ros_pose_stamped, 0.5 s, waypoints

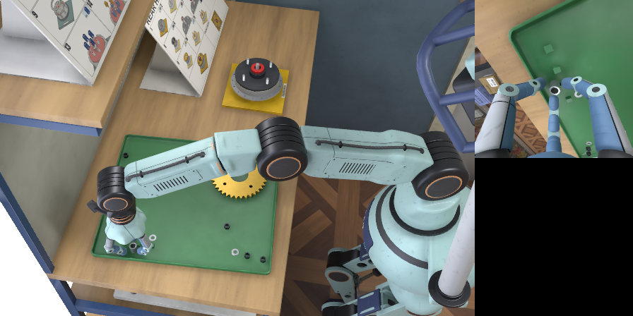R 639 210 28, 0 0 -100, -74 -67 0, 30, tips 0 -23 147, 20 12 147, -20 12 147. Base. Camera 290 795 1255, 9 -59 -81, -98 -17 1
pose: {position: {x: 0.6390, y: 0.2101, z: 0.0285}, orientation: {x: 0.914, y: -0.405, z: 0.001, w: 0.001}}
gripper: {position: 0.0299}
thumb: {thumb_x: 0.0000, thumb_y: -0.0231, thumb_z: 0.1468}
index: {index_x: 0.0196, index_y: 0.0116, index_z: 0.1467}
middle: {middle_x: -0.0199, middle_y: 0.0115, middle_z: 0.1467}
base: {forward: 0.0000, left: 0.0000, turn_left: 0.000}

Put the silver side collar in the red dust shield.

pose: {position: {x: 0.6390, y: 0.2102, z: 0.0287}, orientation: {x: 0.914, y: -0.405, z: 0.002, w: 0.001}}
gripper: {position: 0.0130}
thumb: {thumb_x: 0.0000, thumb_y: -0.0141, thumb_z: 0.1468}
index: {index_x: 0.0118, index_y: 0.0066, index_z: 0.1468}
middle: {middle_x: -0.0115, middle_y: 0.0065, middle_z: 0.1469}
base: {forward: 0.0000, left: 0.0001, turn_left: 0.000}
